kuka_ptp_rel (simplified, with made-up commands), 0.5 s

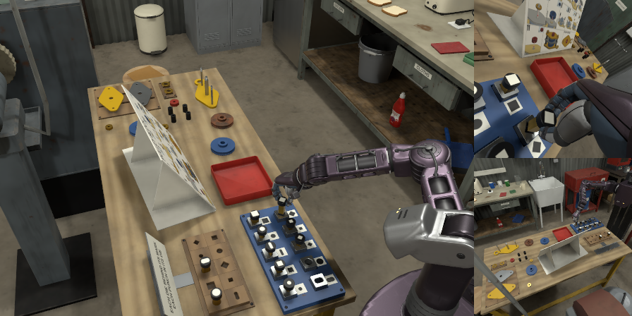R joints 101 46 -116 96 63 -46 58, 588 -184 909, 0 0 -100, 99 12 0, 21, tips 12 22 105, 20 57 106, 6 55 105, -9 35 47, -18 35 43. Torso joints 629. Base. Camera -82 446 1843, 63 -43 -65, -57 -83 1

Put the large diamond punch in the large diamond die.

PTP_REL {A1 -1.62, A2 0.77, A3 0.25, A4 0.46, A5 -2.44, A6 1.58, A7 1.69}
GRIP(6.4)
SET_thumb({thumb_x 1.0, thumb_y 0.5, thumb_z -0.9})
SET_little({little_x -0.5, little_y 0.4, little_z -1.0})
